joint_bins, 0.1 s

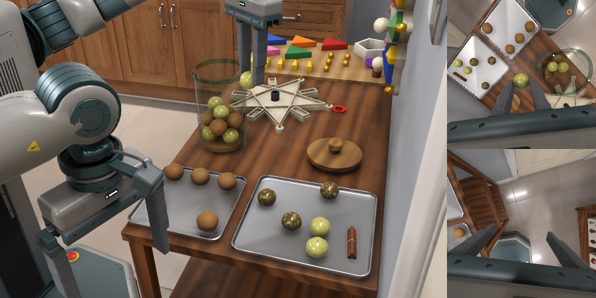R joints 101 41 -86 100 100 -99 76, 605 -221 166, 0 0 -100, -27 -96 0, 128. L joints 115 47 -96 100 111 -98 -68, 581 279 232, -1 -4 -100, -86 51 -1, 37. Torso joints 580. Base. Camera 925 -511 636, -39 73 -56, 90 44 -5

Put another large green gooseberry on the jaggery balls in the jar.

128 128 128 128 128 128 128 255 132 136 128 139 133 126 134 70 128 128 128 128
